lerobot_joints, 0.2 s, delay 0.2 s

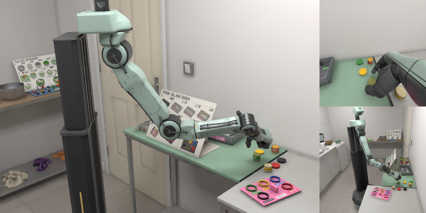R joints 6 28 73 39 -75 -10, 721 106 94, -15 52 -84, 97 24 -3, 27, tips 19 24 149, 20 88 150, 8 52 89, -13 49 79. Torso joints 731. Base. Camera 312 -1555 891, -3 94 -33, 100 2 -4
{"j1.pos": 6.0, "j2.pos": 27.5, "j3.pos": 73.3, "j4.pos": 38.9, "j5.pos": -74.6, "j6.pos": -10.0, "grip.pos": 23, "thumb_x.pos": 19.5, "thumb_y.pos": 24.1, "thumb_z.pos": 148.6, "index_x.pos": 19.8, "index_y.pos": 88.4, "index_z.pos": 150.0, "middle_x.pos": 8.3, "middle_y.pos": 52.0, "middle_z.pos": 88.9, "ring_x.pos": -13.4, "ring_y.pos": 48.9, "ring_z.pos": 79.3, "t1.pos": 731.4, "forward.pos": 0.0, "left.pos": 0.0, "turn_left.pos": 0.0}

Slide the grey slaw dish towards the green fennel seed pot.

{"j1.pos": -1.3, "j2.pos": 29.3, "j3.pos": 71.9, "j4.pos": 43.0, "j5.pos": -80.1, "j6.pos": -12.4, "grip.pos": 24, "thumb_x.pos": 19.6, "thumb_y.pos": 24.6, "thumb_z.pos": 148.6, "index_x.pos": 19.8, "index_y.pos": 88.0, "index_z.pos": 150.0, "middle_x.pos": 8.2, "middle_y.pos": 52.2, "middle_z.pos": 88.9, "ring_x.pos": -13.5, "ring_y.pos": 48.8, "ring_z.pos": 79.4, "t1.pos": 731.4, "forward.pos": 0.0, "left.pos": 0.0, "turn_left.pos": 0.0}
